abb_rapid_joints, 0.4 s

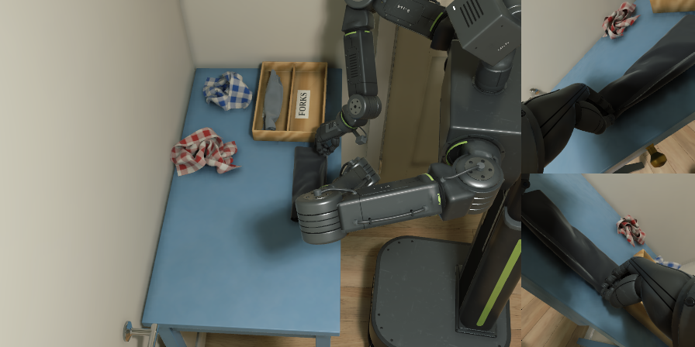R joints 98 33 -139 131 -158 65 -61, 403 -113 806, -2 0 -100, 99 11 -2, 0, tips 14 39 102, 18 49 105, 3 45 104, -11 43 102, -23 44 92. L joints 93 26 -132 130 31 -79 130, 389 89 807, -2 -1 -100, -99 -11 3, 0, tips 13 -41 101, 17 -50 105, 4 -47 104, -11 -44 103, -23 -46 92. Torso joints 698. Base. Camera 271 971 2154, 18 -58 -79, -98 -20 -8
T_ROB_R: MoveAbsJ [97.5,32.8,-138.6,130.6,-157.6,65.2,-60.9], vmax, fine, tool0;
T_ROB_R: g_MoveTo 0.0;
T_ROB_R: Set_thumb [13.6,39.2,101.9];
T_ROB_R: Set_index [17.6,48.6,105.0];
T_ROB_R: Set_middle [3.0,44.9,103.6];
T_ROB_R: Set_ring [-10.7,43.0,102.4];
T_ROB_R: Set_little [-23.4,44.4,91.8];
T_ROB_L: MoveAbsJ [92.6,26.1,-132.1,130.3,30.7,-78.5,130.0], vmax, fine, tool0;
T_ROB_L: g_MoveTo 0.0;
T_ROB_L: Set_thumb [13.3,-40.5,101.3];
T_ROB_L: Set_index [17.5,-49.7,105.2];
T_ROB_L: Set_middle [3.9,-47.2,103.8];
T_ROB_L: Set_ring [-10.8,-44.1,102.5];
T_ROB_L: Set_little [-22.8,-46.2,92.1];
Set_torso [697.7];
Set_base [0.0,0.0,0.0];

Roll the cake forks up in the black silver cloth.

T_ROB_R: MoveAbsJ [95.6,34.9,-135.3,129.8,-154.2,64.6,-65.8], vmax, fine, tool0;
T_ROB_R: g_MoveTo 11.5;
T_ROB_R: Set_thumb [12.7,24.9,104.5];
T_ROB_R: Set_index [17.9,52.4,105.5];
T_ROB_R: Set_middle [3.4,52.4,105.3];
T_ROB_R: Set_ring [-10.7,52.4,102.3];
T_ROB_R: Set_little [-23.4,53.3,91.8];
T_ROB_L: MoveAbsJ [92.8,26.3,-131.8,129.7,32.5,-77.2,128.9], vmax, fine, tool0;
T_ROB_L: g_MoveTo 12.8;
T_ROB_L: Set_thumb [12.3,-24.6,104.8];
T_ROB_L: Set_index [17.9,-52.5,105.5];
T_ROB_L: Set_middle [3.3,-52.5,105.2];
T_ROB_L: Set_ring [-10.8,-53.1,102.5];
T_ROB_L: Set_little [-22.8,-52.9,91.6];
Set_torso [698.9];
